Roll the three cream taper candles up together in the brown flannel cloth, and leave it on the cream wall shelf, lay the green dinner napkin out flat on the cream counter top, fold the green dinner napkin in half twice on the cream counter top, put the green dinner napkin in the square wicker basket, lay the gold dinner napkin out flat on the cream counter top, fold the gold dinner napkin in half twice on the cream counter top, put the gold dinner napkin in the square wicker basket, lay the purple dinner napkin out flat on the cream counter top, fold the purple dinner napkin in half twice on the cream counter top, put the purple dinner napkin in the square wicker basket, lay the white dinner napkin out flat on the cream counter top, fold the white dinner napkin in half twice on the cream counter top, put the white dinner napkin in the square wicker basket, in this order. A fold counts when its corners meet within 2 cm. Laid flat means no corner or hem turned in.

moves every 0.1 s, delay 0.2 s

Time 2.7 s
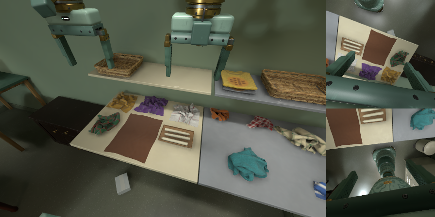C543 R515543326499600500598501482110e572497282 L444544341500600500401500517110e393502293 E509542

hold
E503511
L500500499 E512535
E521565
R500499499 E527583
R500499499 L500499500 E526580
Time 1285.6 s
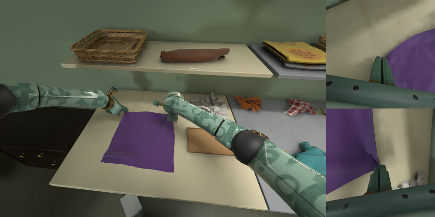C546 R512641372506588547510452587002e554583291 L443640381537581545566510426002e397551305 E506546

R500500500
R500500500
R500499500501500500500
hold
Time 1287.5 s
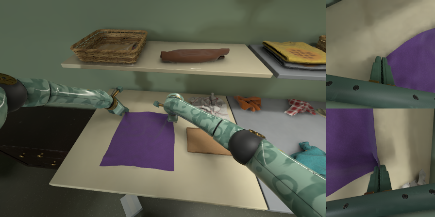C546 R512644374506587548510451587002e553583291 L443644383529584546568516428002e402549308 E506546

R501501507
R501497507500500500516 L500498501500500501527
R500494507 L499497500
R500494506 L499497500
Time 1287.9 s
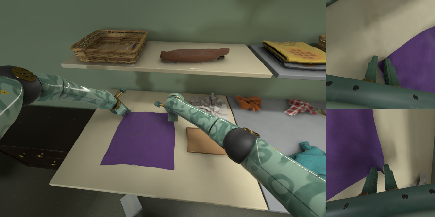C546 R513646377506587548510452587029e549581291 L442646384523585547568521429030e410547312 E506546

R501494506 L500496500
R502494504500500500504 L500496499500500501503
R501491498 L499494497500502502500
R501487492500500500503 L498489494500505503504
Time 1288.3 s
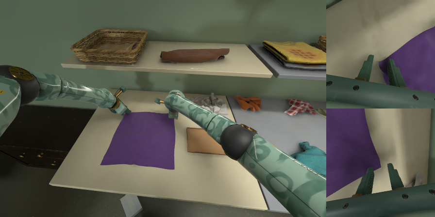C546 R514644380506588548510452587036e546579292 L442644385523585547568520429035e410546311 E506546

R502484487 L496482491500507503500
R503483484499500501503 L495480489500508504503
R503486484 L495483490500507504500
R502490488499500500500 L497487492500506504500
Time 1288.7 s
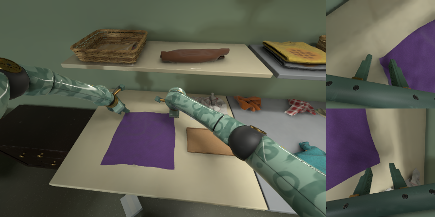C546 R514638376506588548510452587042e552580292 L441639382523586545561523424042e408541311 E506546

R501495494 L498493495
L499497498
hold
hold
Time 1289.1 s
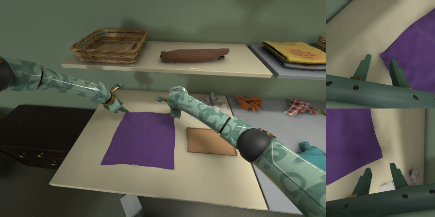C546 R515634372505588547510453588042e559582291 L440634379523587544555526420042e404536309 E506546

hold
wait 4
R500499498499500500500 L500499496500504502500
R500500496498500500500 L500499493501507504500e495500498
R499500493497500500500 L499499491501509506500e491502496
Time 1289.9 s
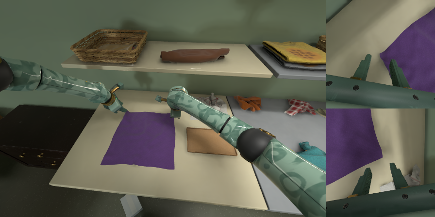C546 R515634372505588547510453588042e558582291 L440634379523587543554526420042e404536309 E506546

R499500490497500500500 L497500488500510507500e489502495
R499499488497500500500e506500500 L496500485500511507500e488501494
R499500487496500501500 L497499483500512507500e487500493
R499499485496500501500 L497499481500513508500e486501492
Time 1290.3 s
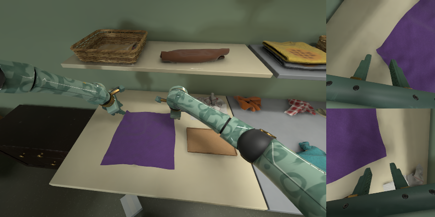C546 R514634369505590543510457590042e559582291 L439634375521589541540531413042e401536307 E506546

R499500483496500500500 L496500480500514509500e485502491
R499500483496500500500 L495500480500514509500e485504491
R499500483495500500500 L496500480500515509500e486504491
R498500482495500501500 L496500481500515509500e488504492
